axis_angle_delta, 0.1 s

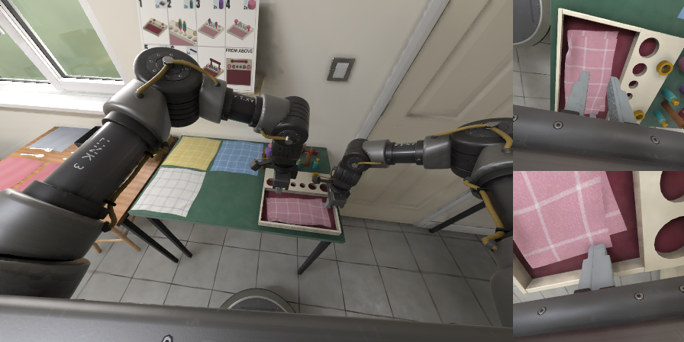R 515 -282 805, -1 0 -100, 99 -10 -1, 0. L 490 -58 958, 10 -1 -99, 99 -10 10, 25. Base. Head 3 49. Camera 129 4 1446, 66 3 -75, 5 -100 0

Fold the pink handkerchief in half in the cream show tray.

right position: -0.1 0.0 -0.3
left position: 0.0 0.0 -0.1
